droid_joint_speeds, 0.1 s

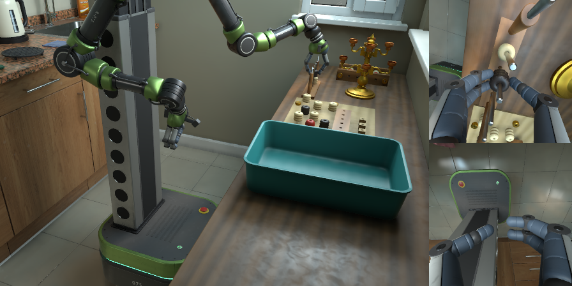R joints -4 -46 130 40 -91 91, 141 -146 743, -13 -1 -99, 6 -100 1, 19, tips 0 -19 130, 12 18 131, -12 17 130. L joints 47 27 81 23 -75 145, 518 631 852, 0 0 -100, 98 20 0, 26, tips 0 22 145, 12 -20 146, -12 -22 147. Torso joints 583. Base. Camera 680 -1215 1376, -30 83 -46, 94 35 3

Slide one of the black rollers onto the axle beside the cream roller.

[0.00, 0.00, 0.00, 0.00, 0.00, 0.00, 0.85, 0.000, 0.000, 0.000, 0.000, 0.000, 0.000, 0.000, 0.000, 0.000, 0.00, -0.03, -0.19, 0.03, 0.21, -0.09, 0.91, 0.000, 0.000, 0.000, 0.000, 0.000, 0.000, 0.000, 0.000, 0.000, 0.000, 0.000, 0.000, 0.00]
